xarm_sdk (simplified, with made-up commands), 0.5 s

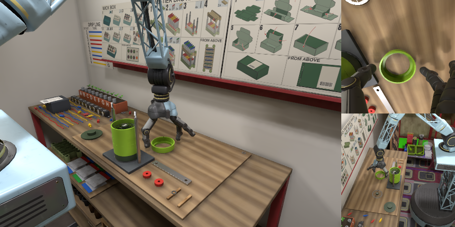R 658 159 831, 0 0 -100, 91 -43 0, 117, tips 0 -70 176, 30 124 157, 0 69 178, -30 125 157. Base. Camera 81 -400 1275, 69 62 -38, 66 -75 -2
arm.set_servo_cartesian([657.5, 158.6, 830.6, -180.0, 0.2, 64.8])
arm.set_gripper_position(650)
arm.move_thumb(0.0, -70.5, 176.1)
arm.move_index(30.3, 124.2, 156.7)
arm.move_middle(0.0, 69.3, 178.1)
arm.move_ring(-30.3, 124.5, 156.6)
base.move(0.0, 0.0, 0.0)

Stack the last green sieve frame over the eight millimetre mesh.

arm.set_servo_cartesian([658.9, 157.8, 817.5, -180.1, 0.1, 64.8])
arm.set_gripper_position(509)
arm.move_thumb(0.0, -58.2, 176.1)
arm.move_index(30.3, 124.2, 156.6)
arm.move_middle(0.0, 54.3, 178.1)
arm.move_ring(-30.3, 124.6, 156.5)
